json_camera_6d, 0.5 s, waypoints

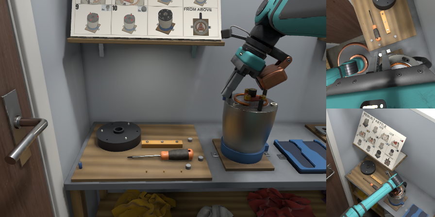R 177 -46 653, -45 80 39, 7 -40 91, 8. Base. Camera 451, 3 -91 -41
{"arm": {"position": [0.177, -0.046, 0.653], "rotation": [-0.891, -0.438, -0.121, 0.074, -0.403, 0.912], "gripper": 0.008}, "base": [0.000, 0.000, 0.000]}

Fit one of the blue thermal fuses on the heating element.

{"arm": {"position": [0.216, -0.043, 0.656], "rotation": [-0.891, -0.438, -0.120, 0.074, -0.401, 0.913], "gripper": 0.006}, "base": [0.000, 0.000, 0.000]}
